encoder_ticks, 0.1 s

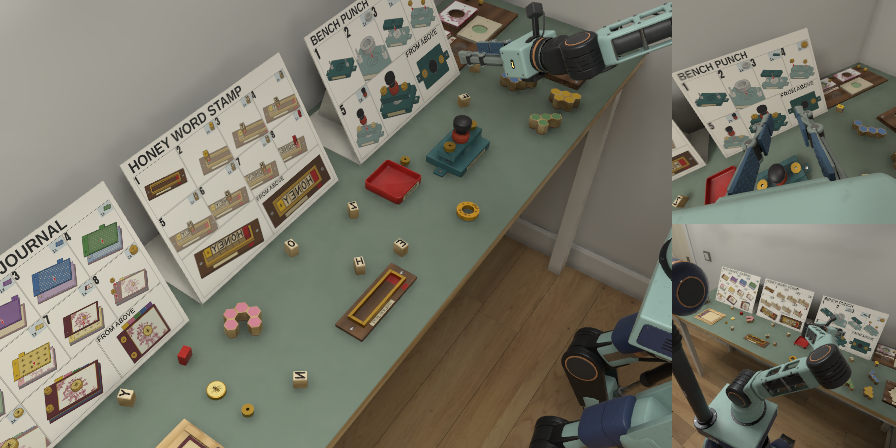R joints -87 -49 -91 130 48 -48 98, 571 -245 232, 80 -38 -46, -40 -92 6, 40. Torso joints 336. Base. Camera 151 1122 1175, 33 -61 -72, -87 -49 1
1055,1493,1011,3531,2595,1499,3159,40,336,0,0,2048

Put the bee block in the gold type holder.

941,1453,901,3456,2600,1391,3218,40,336,0,0,2048
